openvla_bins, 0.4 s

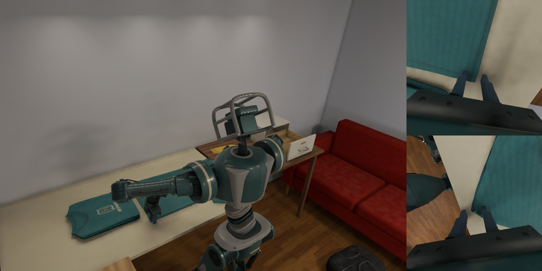R 208 408 1730, -7 87 50, -55 -45 71, 33. L -281 470 1560, -8 87 49, 56 45 -70, 31. Base. Camera 1944, 5 -89 -46

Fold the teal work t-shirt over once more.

126 126 130 129 128 127 42 126 127 131 128 127 126 39 128 128 128
